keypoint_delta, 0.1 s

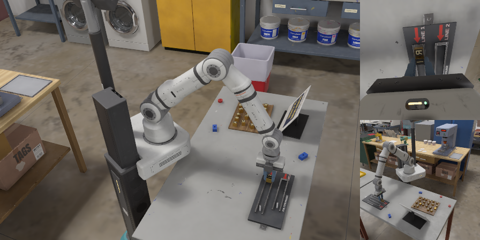R 284 1196 1095, 1 100 -1, 91 -1 -41, 21. Base. Camera 1244, -5 61 79, 100 9 0

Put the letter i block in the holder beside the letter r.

R500508501509500496490500504 B500500500
